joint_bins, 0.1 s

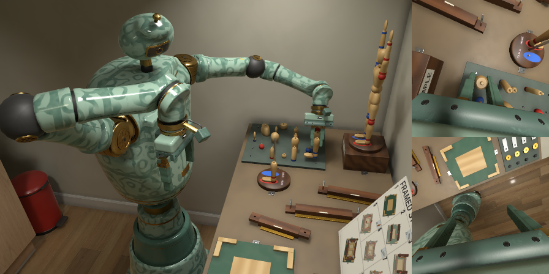R joints 6 127 26 131 164 -99 77, 299 -288 407, 0 0 -100, -1 -100 0, 110. L joints 82 51 -94 55 -84 82 73, 559 382 104, 6 -44 -90, -98 -19 3, 23. Torso joints 356. Base. Camera 665 -896 953, -36 76 -54, 92 38 -7

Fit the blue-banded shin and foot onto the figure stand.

128 128 128 128 128 128 128 255 128 137 129 156 123 117 150 1 128 128 128 128
